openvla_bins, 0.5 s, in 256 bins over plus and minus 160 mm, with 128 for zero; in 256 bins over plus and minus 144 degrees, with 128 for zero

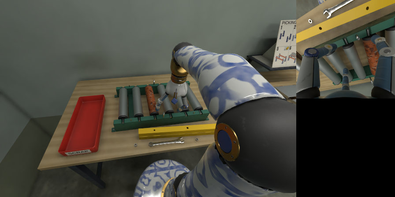R 118 35 570, 0 73 69, -70 -49 52, 109, tips 0 -33 146, 66 38 147, -66 38 147. Base. Camera 555, 0 -71 -70

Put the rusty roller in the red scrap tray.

70 85 176 128 103 104 195 128 128 128 128 128 128 128 128 128 128 128 128
